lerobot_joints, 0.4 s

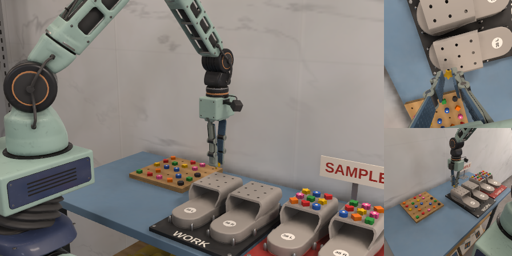R joints 36 38 21 104 -20 42 86, 490 -169 136, -1 -1 -100, -100 0 1, 20. Torso joints 418. Base. Camera -497 -849 536, 76 60 -25, 61 -79 -1
{"j1.pos": 35.9, "j2.pos": 38.1, "j3.pos": 20.9, "j4.pos": 103.6, "j5.pos": -19.9, "j6.pos": 42.3, "j7.pos": 85.7, "grip.pos": 14, "t1.pos": 417.5, "forward.pos": 0.0, "left.pos": 0.0, "turn_left.pos": 0.0}

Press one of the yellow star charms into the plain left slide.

{"j1.pos": 35.4, "j2.pos": 39.2, "j3.pos": 20.4, "j4.pos": 103.5, "j5.pos": -20.3, "j6.pos": 41.3, "j7.pos": 85.8, "grip.pos": 7, "t1.pos": 417.5, "forward.pos": -0.2, "left.pos": 0.2, "turn_left.pos": 0.0}
